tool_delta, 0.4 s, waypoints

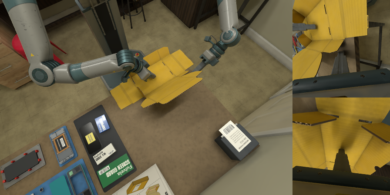R 0 699 399, 44 88 19, -53 8 84, 0. L 212 698 385, -57 73 -37, 61 68 40, 0. Base. Camera 718, -5 93 35, 100 6 0

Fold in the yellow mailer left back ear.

R504501507500501500500 L530489490500500500501 B500500500
